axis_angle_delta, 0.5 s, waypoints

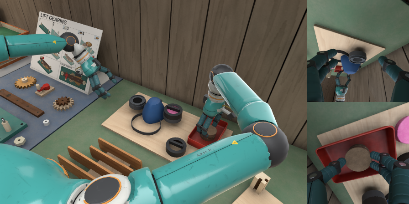R 550 -401 56, 1 -1 -100, -85 53 -1, 49, tips 0 -33 145, 12 32 146, -12 32 146. L 617 25 104, 4 -60 -80, 100 7 0, 86, tips 0 52 146, 12 -51 147, -12 -51 146. Base. Camera -99 -353 691, 74 20 -64, 27 -96 2

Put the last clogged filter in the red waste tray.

right position: 0.0 0.0 -0.4; rotation: -0.01 -0.88 -0.48 0.1; gripper: 5.7; thumb: 0.0 -0.5 0.0; index: 0.0 0.5 0.0; middle: 0.0 0.5 0.0
left position: 0.0 0.0 0.0; rotation: 0.63 -0.14 0.76 0.1; gripper: 8.7; thumb: 0.0 0.0 0.0; index: 0.0 0.0 0.0; middle: 0.0 -0.1 0.0
base: 0.0 0.0 0.0
